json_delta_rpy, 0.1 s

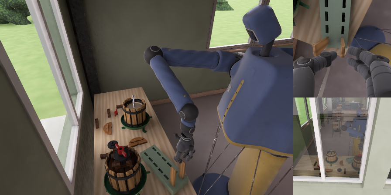R 396 210 238, 0 -1 -100, -70 -71 1, 24, tips 0 -24 176, 15 23 178, -15 23 178. Base. Camera 471 882 1095, 17 -83 -54, -98 -18 -4

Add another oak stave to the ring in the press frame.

{"arm": {"position": {"x": -0.1, "y": -0.4, "z": 0.1}}}
